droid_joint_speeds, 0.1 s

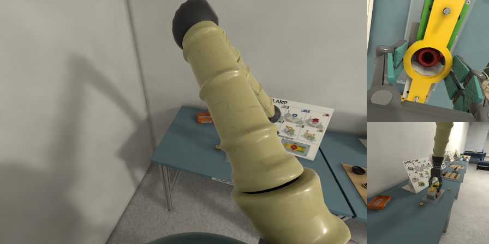R joints 123 -2 -54 124 76 -46 25, 460 -580 92, 1 0 -100, -76 65 -1, 73. Torso joints 688. Base. Camera 129 -34 698, 72 -30 -63, -39 -92 0

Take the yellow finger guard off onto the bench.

[0.00, 0.00, 0.00, 0.00, 0.00, 0.00, 0.00, 0.40, 0.000, 0.000, 0.000, 0.00]
